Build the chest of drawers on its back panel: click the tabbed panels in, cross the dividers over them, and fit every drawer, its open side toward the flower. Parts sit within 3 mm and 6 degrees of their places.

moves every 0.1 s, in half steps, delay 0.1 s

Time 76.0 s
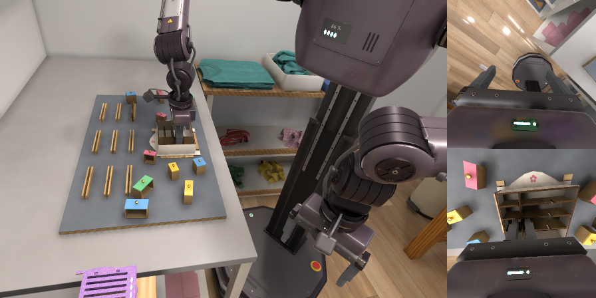C538 R482628418500600500476500597013e473515477 L559612317500600500426500567110e626519296

R503496503
hold
hold
hold
R501476501
R500454503500502500500
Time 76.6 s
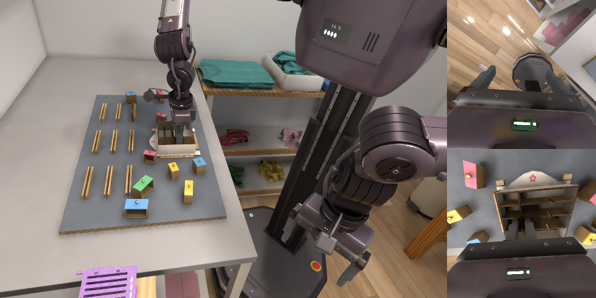C538 R482628418500600500476500597013e473514478 L560612317500600500426500567110e626518296

R492446509500512500500
R480450520500524500505
R456470538500544500500
R434492556500566500500
R417500573500584500500
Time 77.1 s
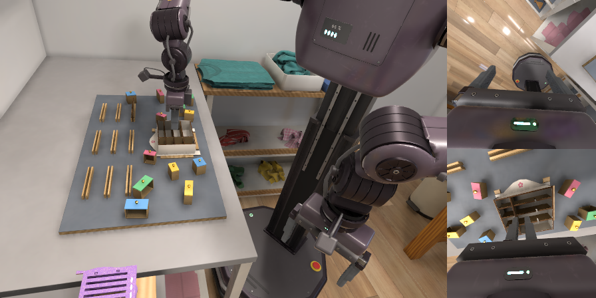C538 R475616424500600500503500600013e481512491 L560612317500600500426500567110e626518296

R406500582500594500500
R404500584501598501500
R406500582503596500500e515504513
R412502575500590500500e504508504
R423504566500578500500
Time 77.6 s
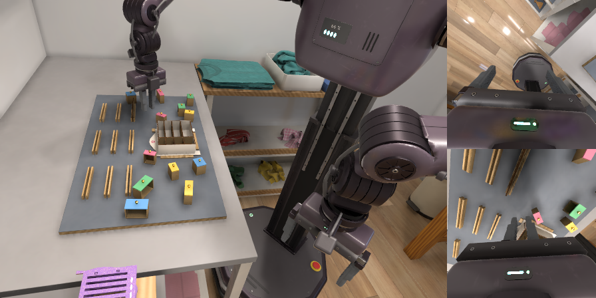C538 R448617447501600500581499559018e488513499 L560612317500600500426500567110e626519296

R445504550501556501500
R468502530501536501500
R485498514501518501500
hold
R503498500
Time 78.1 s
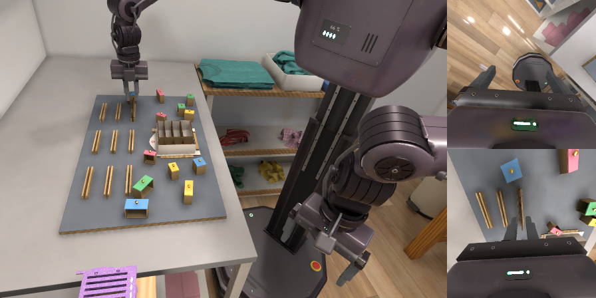C538 R437618456501600500597499523018e487513498 L559612317500600500426500567110e626519296

hold
hold
R503508500
R504518501
R504530501
